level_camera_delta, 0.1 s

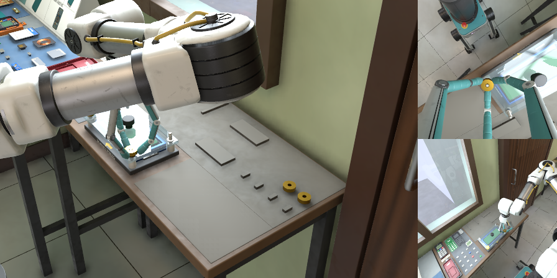R -161 724 950, 0 100 0, 46 0 89, 22, tips 0 -17 198, 15 9 199, -15 9 199. Base. Camera 782, 0 59 81, 100 -1 0

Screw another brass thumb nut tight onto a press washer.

R499500500500582500485t500508497i486494495m510491496 B500500500
